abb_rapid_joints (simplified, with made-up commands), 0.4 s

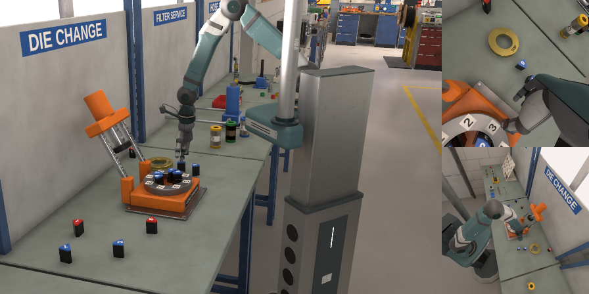R joints -52 41 117 20 97, 306 365 119, -42 44 -80, 57 -56 -60, 28, tips 15 17 124, 15 77 125, 6 44 74. Torso joints 818. Base. Camera -1109 1047 754, 80 -49 -35, -51 -86 3
MoveAbsJ [-51.9,41.5,117.4,20.2,97.0], v10, fine, tool0;
g_MoveTo 28.4;
Set_thumb [14.7,17.0,124.0];
Set_index [14.7,77.0,125.3];
Set_middle [6.3,43.8,74.1];
Set_torso [817.8];
Set_base [0.0,0.0,0.0];

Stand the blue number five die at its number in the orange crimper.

MoveAbsJ [-46.3,46.1,109.2,41.4,127.7], v300, fine, tool0;
g_MoveTo 28.7;
Set_thumb [14.8,16.8,124.0];
Set_index [14.7,76.9,125.2];
Set_middle [6.6,43.9,73.8];
Set_base [0.1,0.0,0.0];
